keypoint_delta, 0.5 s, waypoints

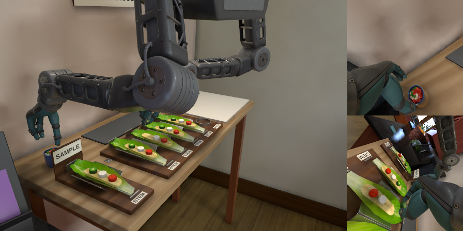R -86 380 899, -36 89 28, -62 -1 -78, 8, tips 15 29 124, 15 61 126, 6 44 67, -10 41 60. L -383 384 761, 0 100 0, 87 0 -50, 70, tips 15 -4 124, 23 -89 125, 6 -89 125, -10 -40 66. Base. Camera 479, 1 37 93, 100 -2 0

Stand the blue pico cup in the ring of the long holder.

R504530501495501493505501506t501508498i501493498m500500500r500500500 L504542503503500497495500502t500500500i500501500m500500500r500500500 B500500500
